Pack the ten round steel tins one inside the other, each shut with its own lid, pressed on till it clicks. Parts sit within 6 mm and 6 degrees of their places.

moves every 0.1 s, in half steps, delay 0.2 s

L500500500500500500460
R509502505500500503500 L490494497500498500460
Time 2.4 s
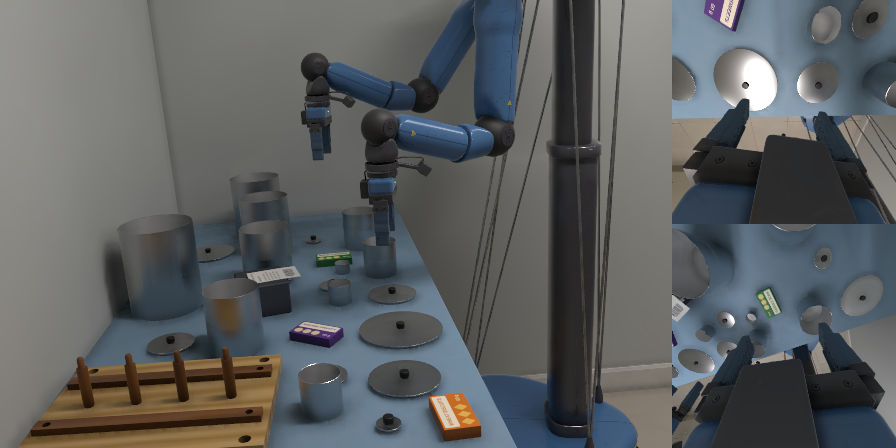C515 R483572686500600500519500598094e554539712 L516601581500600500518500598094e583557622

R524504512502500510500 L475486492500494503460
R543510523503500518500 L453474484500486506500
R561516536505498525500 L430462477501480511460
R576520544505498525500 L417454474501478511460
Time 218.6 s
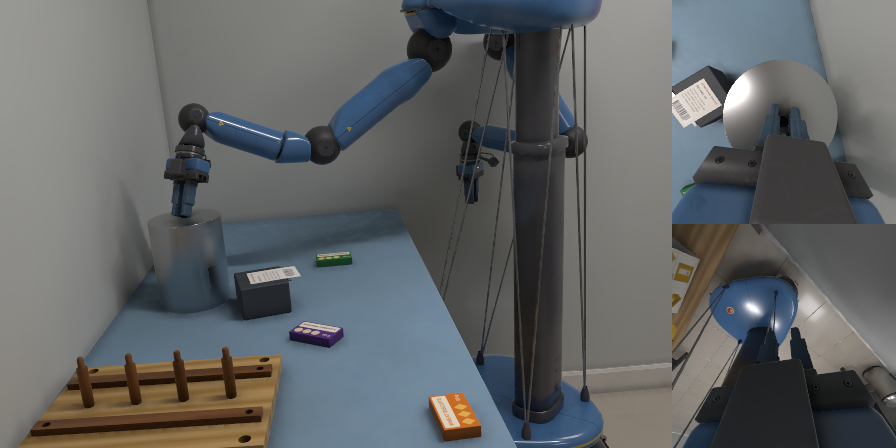C515 R601636778500600500558500581021e666583731 L400590619482591462409500542020e484560660

hold
hold
L499488502
L499470502500500500518
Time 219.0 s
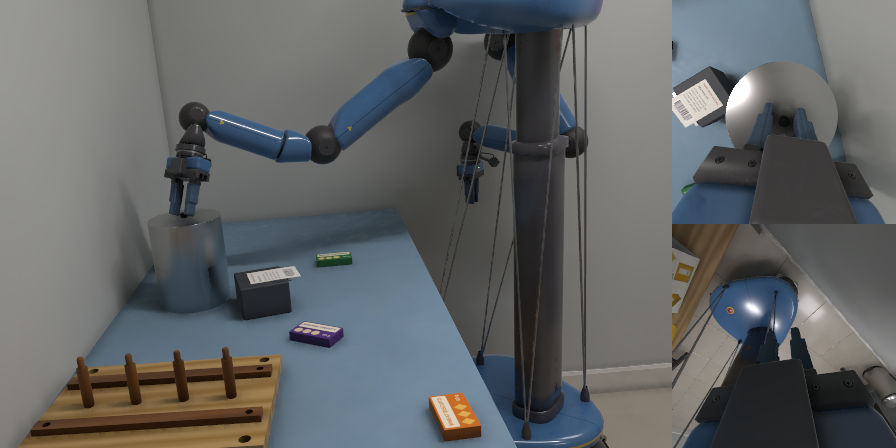C515 R601636778500600500558500581021e666583731 L400589619482591462409500542032e484560659

L502456507497500500500
L507454514496500502500
L517454533490500505500
L527456555486500507500
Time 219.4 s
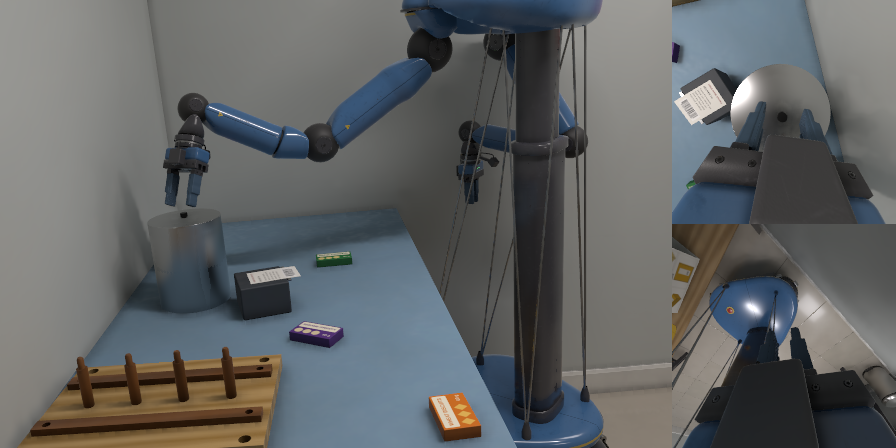C515 R601636778500600500558500581021e666583731 L401579621481590460409500542050e483559660

L531456568482500509500
L533454573481500507500
L534456571481500507500
L532458567482500509500
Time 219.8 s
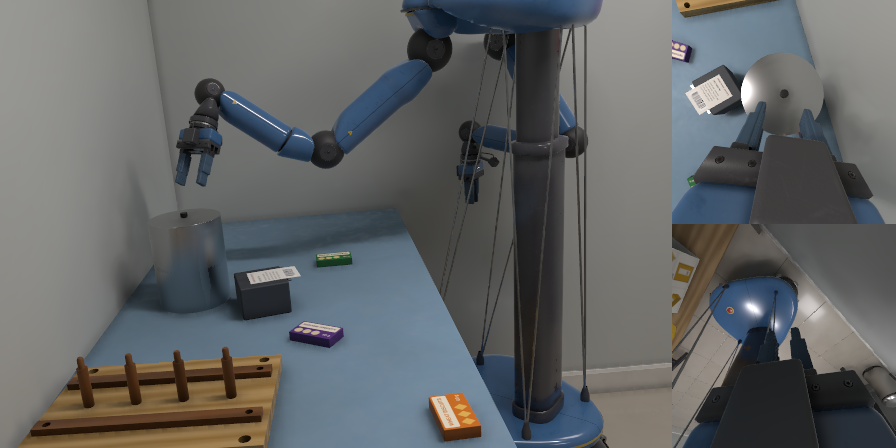C515 R601636778500600500558500581021e666583731 L408570636475582449410500543050e487566670

L526466553486500507500
L519476537490498502500
L510490519494498500500
hold
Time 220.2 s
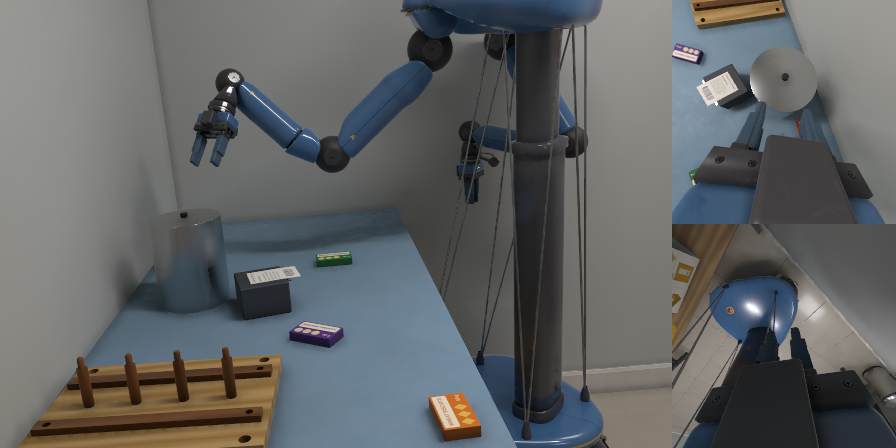C515 R601636778500600500558500581021e666583731 L413563646472576441410500543050e490570679

hold
hold
hold
hold
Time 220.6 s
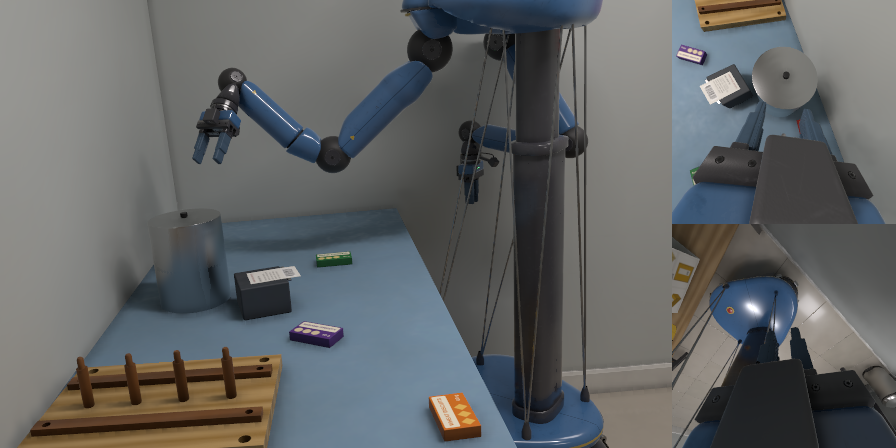C515 R601636778500600500558500581021e666583731 L413563646472576441409500542050e490570679

hold
hold
hold
hold
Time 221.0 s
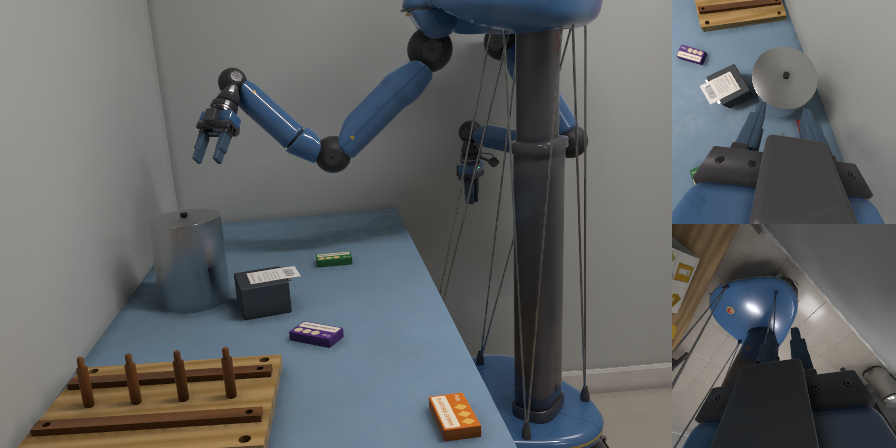C515 R601636778500600500558500581021e666583731 L413563646472576441409500542050e490570679

hold
hold
hold
hold
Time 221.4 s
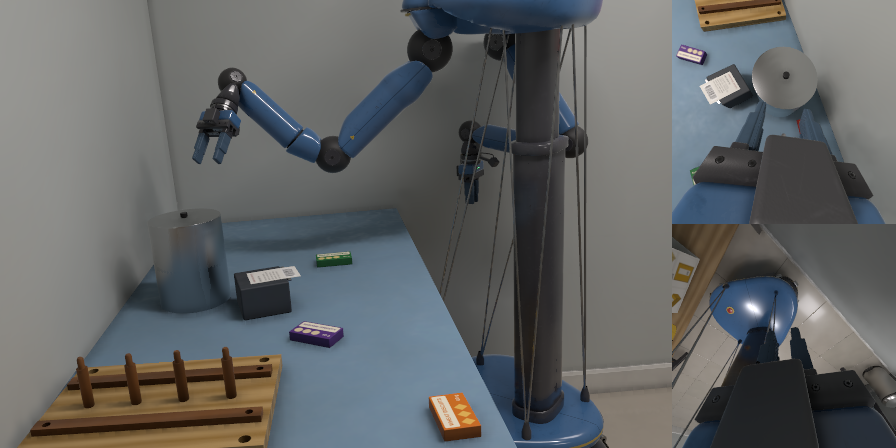C515 R601636778500600500558500581021e666583731 L413563646472576441409500542050e490570679

done
